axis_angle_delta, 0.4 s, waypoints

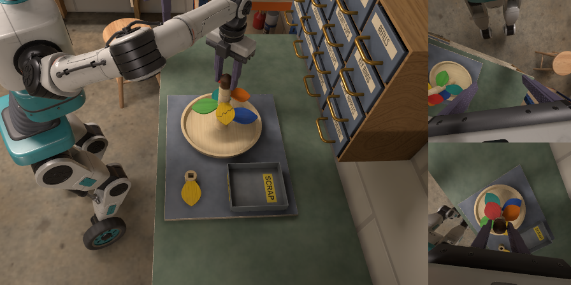R 492 -362 1038, 0 0 -100, 37 -93 -1, 44. L 440 -28 1103, 0 0 -100, 0 100 0, 128. Camera 37 -935 1762, 34 46 -82, 84 -54 5

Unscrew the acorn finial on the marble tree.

right position: 0.0 0.0 -0.1; rotation: 0.00 0.00 -1.00 50.4
left position: 0.0 0.0 0.0
